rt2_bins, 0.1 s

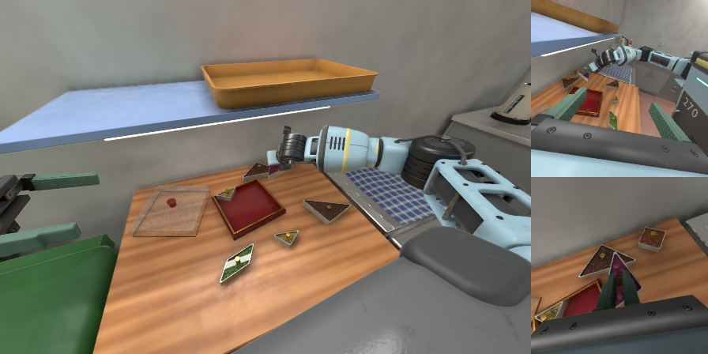R 664 -307 126, 68 -11 -72, -17 -98 -1, 13. L 426 149 343, 5 -97 -22, -100 -6 5, 110. Base. Camera 153 -34 542, 70 -31 -65, -40 -92 0

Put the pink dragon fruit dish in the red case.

0 129 131 127 129 126 142 255 128 128 128 128 128 128 0 128 128 128
